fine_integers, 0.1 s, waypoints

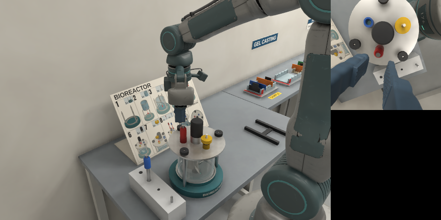R 396 19 278, 0 0 -100, -75 67 0, 31. Base. Camera -100 491 698, 67 -56 -49, -66 -75 -4
39635,1871,27832,12829,-28640,-48,3110,0,0,0

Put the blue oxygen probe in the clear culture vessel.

40282,7961,28186,12488,-28753,-118,3110,45,83,0
